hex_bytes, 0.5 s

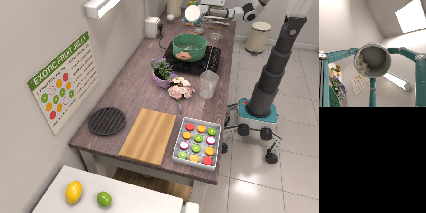R 189 510 1287, -25 -49 -84, -76 -44 48, 82, tips 0 -47 199, 41 24 199, -41 24 200. Base. Camera 808, 0 69 72, 100 0 0

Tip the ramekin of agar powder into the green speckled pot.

8FC88E82B6F29CE7F89CD800800800800800800800800800800800800
